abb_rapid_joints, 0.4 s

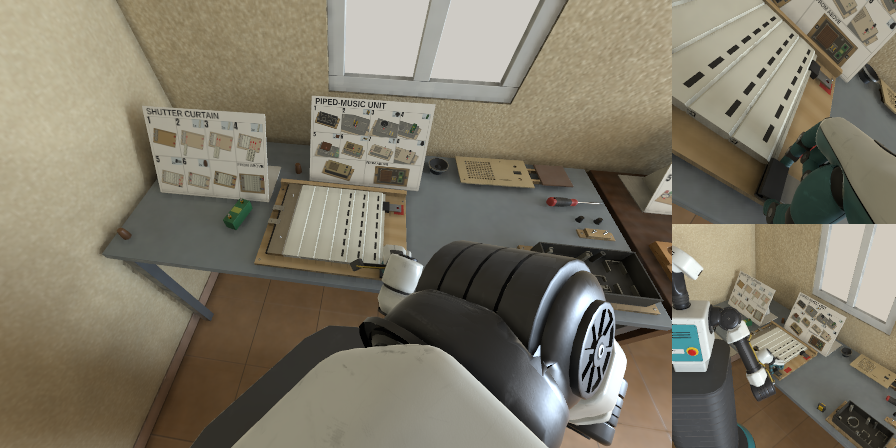R joints -39 25 113 -17 -60 76, 210 -403 808, -4 0 -100, 64 -77 -2, 21, tips 15 22 124, 15 71 125, 6 45 62, -10 43 56, -22 42 50. Torso joints 449. Base. Head -42 54. Camera 43 -53 1542, 44 -39 -81, -67 -74 0
MoveAbsJ [-39.3,25.3,113.2,-16.7,-59.8,75.6], vmax, fine, tool0;
g_MoveTo 21.3;
Set_thumb [14.6,22.0,123.9];
Set_index [15.1,71.5,124.9];
Set_middle [6.3,45.2,62.4];
Set_ring [-10.0,43.0,55.9];
Set_little [-22.0,42.0,50.5];
Set_torso [449.0];
Set_base [0.0,0.0,0.0];
Set_head [-41.9,54.1];

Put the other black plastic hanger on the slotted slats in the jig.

MoveAbsJ [-35.9,28.6,109.3,-14.4,-59.6,78.0], vmax, fine, tool0;
g_MoveTo 5.8;
Set_thumb [16.8,39.1,119.9];
Set_index [16.9,55.3,121.1];
Set_middle [6.4,45.2,62.3];
Set_ring [-10.2,42.9,55.8];
Set_little [-21.6,42.0,50.4];
